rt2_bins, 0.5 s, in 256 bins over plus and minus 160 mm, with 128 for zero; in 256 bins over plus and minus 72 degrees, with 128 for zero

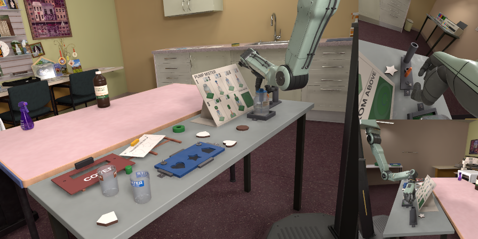R 130 -566 83, 1 -13 -99, -93 -38 4, 12, tips 22 34 128, 23 78 130, 8 52 89, -13 48 80. Base. Camera 480 940 458, 9 -95 -31, -99 -6 -9

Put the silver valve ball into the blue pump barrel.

0 121 126 106 127 127 115 230 128 128 128 128 128 128 128 128 128 128 128 128 128 128 128
